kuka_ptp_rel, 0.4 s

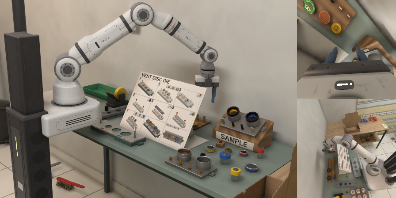R joints 33 50 77 0 54 -81, 603 -357 163, 0 0 -100, 74 -67 0, 59. Torso joints 572. Base. Camera -839 -1476 740, 65 69 -30, 73 -68 2

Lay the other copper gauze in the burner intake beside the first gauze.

PTP_REL {A1 -6.83, A2 -0.77, A3 9.78, A4 -0.03, A5 -8.84, A6 -1.91}
